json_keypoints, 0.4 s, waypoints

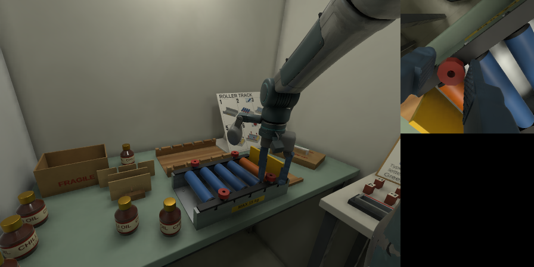R 369 -187 74, 0 -1 -100, 82 57 0, 38. Base. Camera 60 212 377, 82 -46 -34, -48 -88 3
{"arm": {"points": [369.0, -186.5, 193.7, 345.7, -203.9, 73.7, 393.2, -170.5, 73.7]}, "base": [0.0, 0.0, 0.000]}

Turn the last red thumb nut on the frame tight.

{"arm": {"points": [354.9, -179.5, 193.9, 355.3, -208.8, 74.0, 355.5, -150.7, 73.9]}, "base": [-0.1, 0.0, 0.000]}
